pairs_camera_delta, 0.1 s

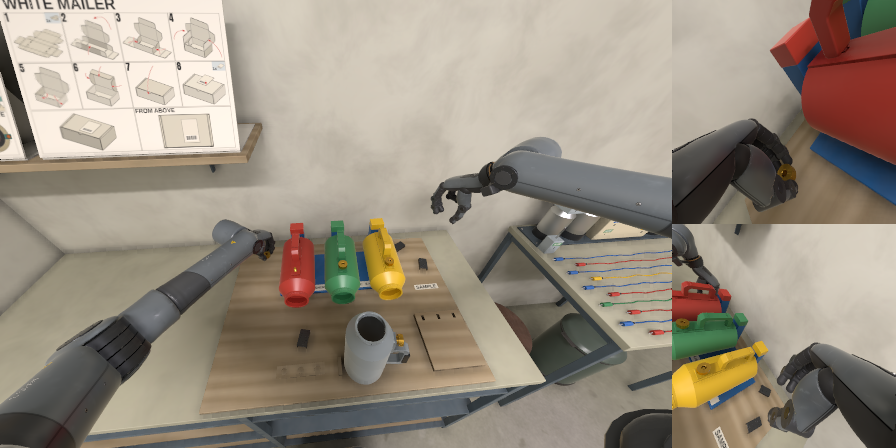R 297 -29 618, -1 75 66, -50 -57 65, 32, tips 17 23 124, 26 71 124, 6 71 125, -13 40 67. L -257 110 851, 0 75 66, -27 64 -72, 19, tips 17 -28 123, 25 -63 124, 6 -63 125, -13 -42 58. Base. Head -5 41. Camera 722, 0 -75 -66

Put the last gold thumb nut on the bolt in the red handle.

R: position x=+0 y=+0 z=+0 grip=-1 thumb thumb_x=+1 thumb_y=+0 thumb_z=+0 index index_x=+0 index_y=+0 index_z=+0 middle middle_x=+0 middle_y=+0 middle_z=+0 ring ring_x=+0 ring_y=+0 ring_z=+0 | L: position x=+12 y=-26 z=-41 rotation rx=+0.0 ry=+2.3 rz=+2.0 grip=-15 thumb thumb_x=+1 thumb_y=-9 thumb_z=-2 index index_x=+0 index_y=+4 index_z=-1 middle middle_x=+0 middle_y=+4 middle_z=-2 ring ring_x=+0 ring_y=-1 ring_z=-1 | base forward=+0 left=+0 turn_left=+0.0 | head pan=+0.1 tilt=+0.0
